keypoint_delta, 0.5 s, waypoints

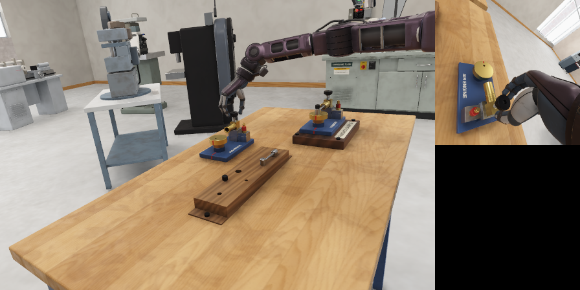R 30 262 1009, 0 100 0, -97 0 -22, 30, tips 12 17 104, 20 61 105, 5 61 106, -8 34 55, -18 32 49. Camera 379, -3 35 94, 100 10 0

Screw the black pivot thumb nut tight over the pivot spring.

R500501499492500505504499494t500501500i500499500m500500500r500500501l500501501
